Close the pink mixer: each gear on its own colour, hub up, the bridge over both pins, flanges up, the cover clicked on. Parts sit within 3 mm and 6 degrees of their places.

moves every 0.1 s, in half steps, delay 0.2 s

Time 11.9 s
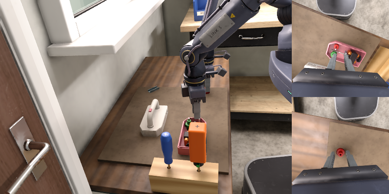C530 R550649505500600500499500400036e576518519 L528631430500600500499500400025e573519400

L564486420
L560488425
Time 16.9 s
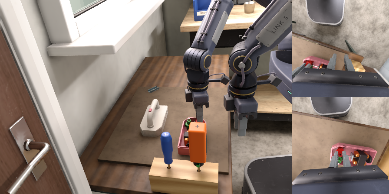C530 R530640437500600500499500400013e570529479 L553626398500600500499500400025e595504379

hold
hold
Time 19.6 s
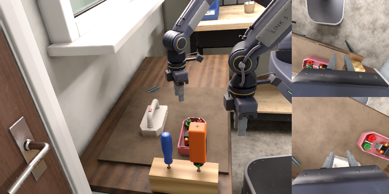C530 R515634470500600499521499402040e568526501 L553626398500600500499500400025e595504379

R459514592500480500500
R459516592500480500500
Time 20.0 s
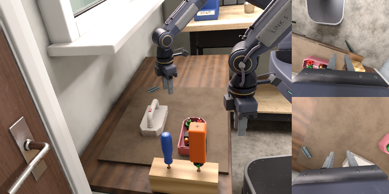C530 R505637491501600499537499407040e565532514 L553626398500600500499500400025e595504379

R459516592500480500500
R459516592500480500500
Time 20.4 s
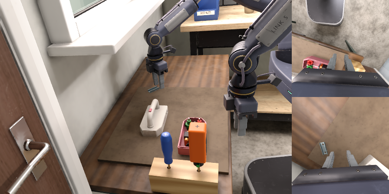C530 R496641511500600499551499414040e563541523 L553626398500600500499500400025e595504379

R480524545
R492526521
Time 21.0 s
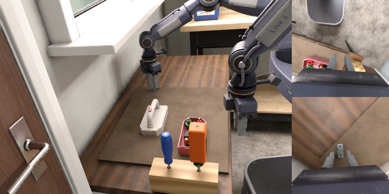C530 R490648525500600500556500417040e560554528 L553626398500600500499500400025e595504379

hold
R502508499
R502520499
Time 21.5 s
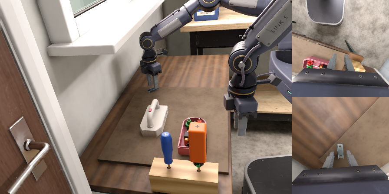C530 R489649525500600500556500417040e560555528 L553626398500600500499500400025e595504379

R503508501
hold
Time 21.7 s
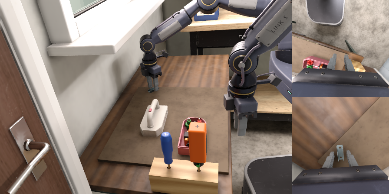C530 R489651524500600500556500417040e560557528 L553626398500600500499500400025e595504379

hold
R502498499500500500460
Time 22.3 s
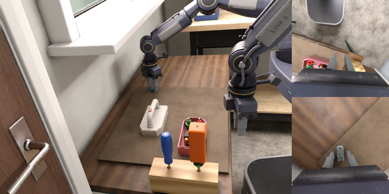C530 R489653525500600500556500417039e559558528 L553626398500600500499500400025e595504379

hold
hold
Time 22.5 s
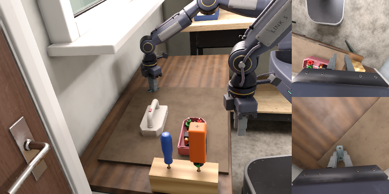C530 R489653525500600500556500417019e559558528 L553626398500600500499500400025e595504379

hold
R505480492
R509462480500502500500e505472501
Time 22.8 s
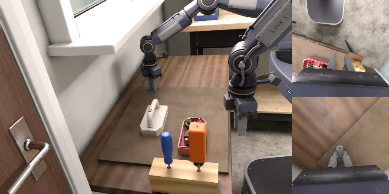C530 R489653525500600500556500417019e559558528 L553626398500600500499500400025e595504379

R520460455500508500500
R534472431500514500500
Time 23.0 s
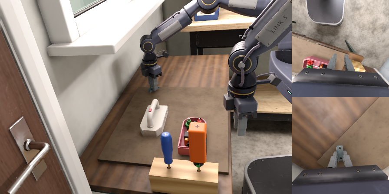C530 R490650523500600500556500417019e560556528 L553626398500600500499500400025e595504379

R538476412500522500500
R542478403500530500500
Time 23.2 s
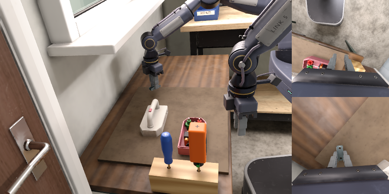C530 R492646518500600500553500415019e561551527 L553626398500600500499500400025e595504379

R544480402499532498500
R544480402499532498500
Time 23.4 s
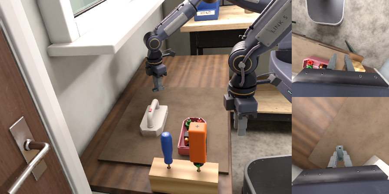C530 R497644507500600500544500410019e562545524 L553626398500600500500500400025e595504379

R543480404500532500500
R543480404500534500500
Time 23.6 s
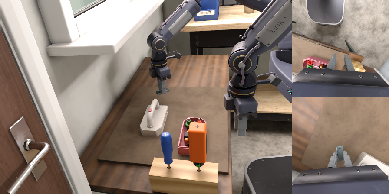C530 R501642496500600500533500405019e562539518 L553626398500600500499500400025e595504379

R546482401500534500500
R542482403500532500500
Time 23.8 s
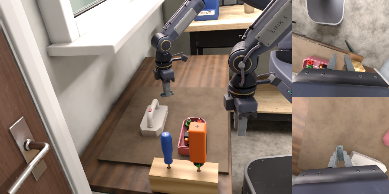C530 R506640486500600500520500402019e564535512 L553626398500600500499500400025e595504379

R542482403499532498500
R542484403499532498500
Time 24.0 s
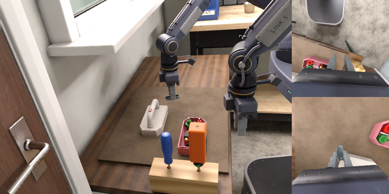C530 R511638475500600500508500400019e565531505 L553626398500600500499500400025e595504379

R542486403500532500500
R543486404500530500500
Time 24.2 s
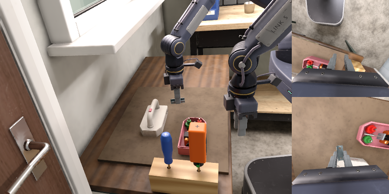C530 R515637464501600500495500400019e567529498 L553626398500600500499500400025e595504379

R538490415498522501500e515498447
R532496425498514501500e511504456
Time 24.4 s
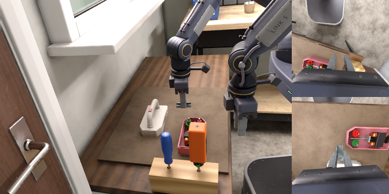C530 R520635453500600500483500401019e569527490 L553626398500600500499500400025e595504379

R521510450500508500500e504512467
R513518476
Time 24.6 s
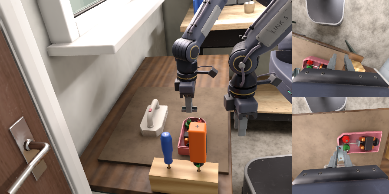C530 R524635444500600500476500403019e571526484 L553626398500600500499500400025e595504379

R508514493
R502502499
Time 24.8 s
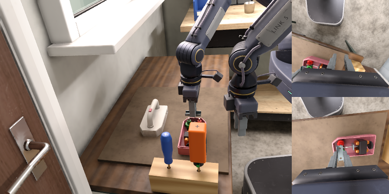C530 R526636439500600500473501404019e571527480 L553626398500600500499500400025e595504379

R501500502
hold
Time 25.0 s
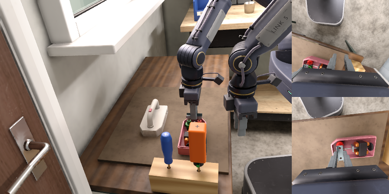C530 R526637438500600500473500404019e571529479 L553626398500600500499500400025e595504379

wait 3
R501500502
R501502502500498500500
R501506502
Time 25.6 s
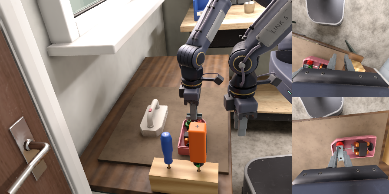C530 R526637439500600500474500404019e571529479 L553626398500600500499500400025e595504379

R501506502
R501508502
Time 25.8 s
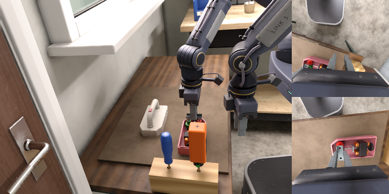C530 R526638439500600500474500403019e571529479 L553626398500600500499500400025e595504379

R501510502
R503510501
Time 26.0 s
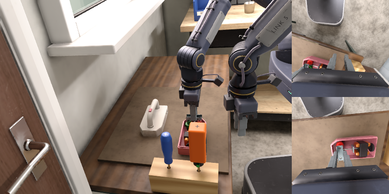C530 R526639439501600500474500403019e570530479 L553626398500600500499500400025e595504379

R503506501
hold
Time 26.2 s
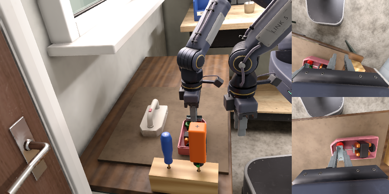C530 R526640439501600500474500403019e570530478 L553626398500600500499500400025e595504379

R501500502
hold
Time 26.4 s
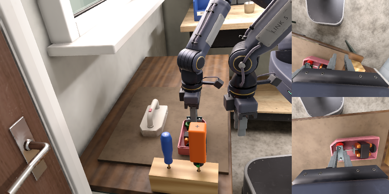C530 R526641439501600500474500403019e570531478 L553626398500600500499500400025e595504379

hold
R501500502500500500512
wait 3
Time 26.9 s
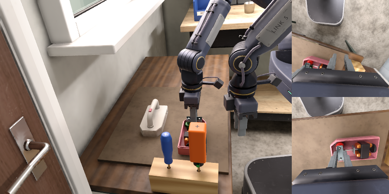C530 R526641439500600500474500403019e570531478 L553626398500600500499500400025e595504379

hold
R503498501
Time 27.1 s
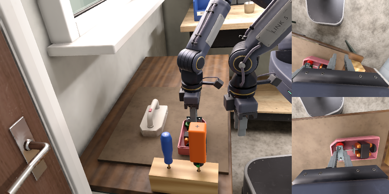C530 R526641439500600500474500403027e570531478 L553626398500600500499500400025e595504379

hold
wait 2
R499478503498500501523
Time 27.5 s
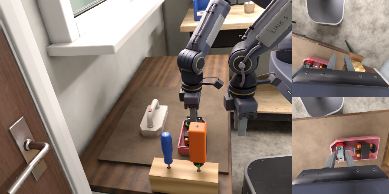C530 R526641439501600500474500403031e570531478 L553626398500600500499500400025e595504379

R496458505498504501500
R481458511500518500500
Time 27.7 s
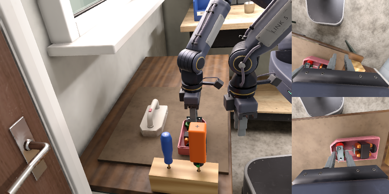C530 R526641439501600500474500403031e570531478 L553626398500600500499500400025e595504379

R466470518502534499500
R458476520500548500500
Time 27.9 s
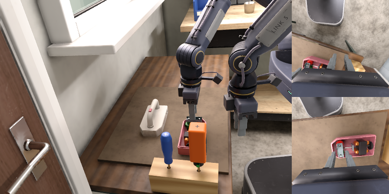C530 R525636439500600500471500404031e571528479 L553626398500600500499500400025e595504379

R458480523500556500500
R459482522500556500500
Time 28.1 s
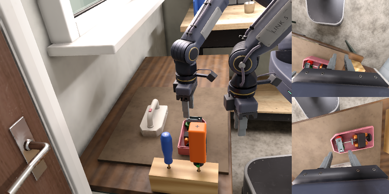C530 R520633441500600500457500410054e571528480 L553626398500600500499500400025e595504379

R460482519500556500500
R458480520501558502500
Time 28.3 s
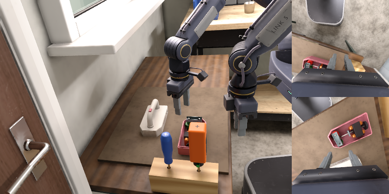C530 R516631443500600500442500418054e570529480 L553626398500600500499500400025e595504379

R459482522501556502500
R458486523500558500500
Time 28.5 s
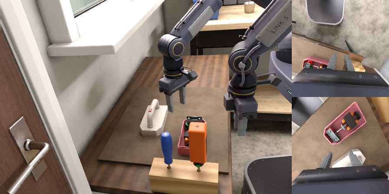C530 R511629445501600500423501437054e570530479 L553626398500600500499500400025e595504379

R457492521498556501500
R455498522498558501500
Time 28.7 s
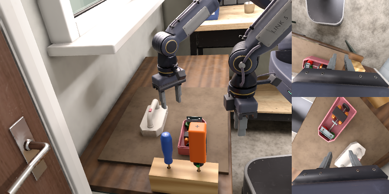C530 R506627448500600500411500455054e569532479 L553626398500600500499500400025e595504379

R457506521500556500500
R457514521500556500500
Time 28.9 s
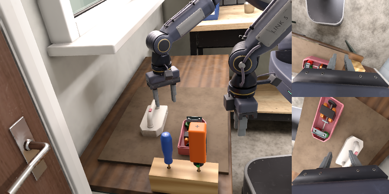C530 R501627450500600500403500476054e567535478 L553626398500600500499500400025e595504379

R458518520501554502500
R466520518501538502500
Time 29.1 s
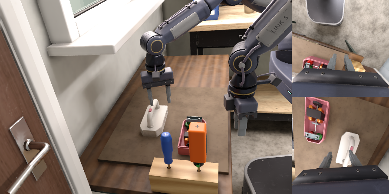C530 R497627452501600500400501492054e565540478 L553626398500600500499500400025e595504379

R474520515500522500500
R488510507
